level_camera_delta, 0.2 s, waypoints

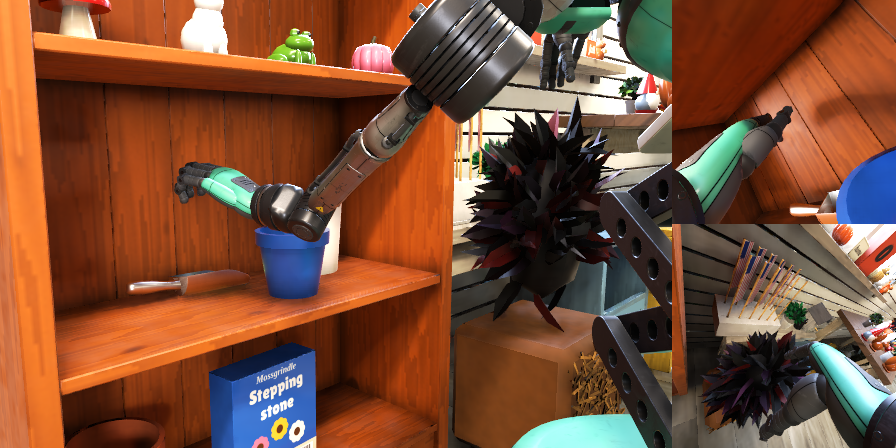R 409 -109 1080, 0 100 0, 1 0 100, 96, tips 15 -12 123, 21 106 124, 4 106 125, -13 107 122, -28 104 102. L -210 116 893, -69 55 47, 51 83 -23, 0, tips 65 -95 80, 23 -81 105, 5 -84 111, -14 -79 106, -32 -69 91. Camera 660, 0 15 99, 100 1 0

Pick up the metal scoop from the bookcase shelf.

R500500500 L477523494493514507500i500500500m500500501r500500500l500500500
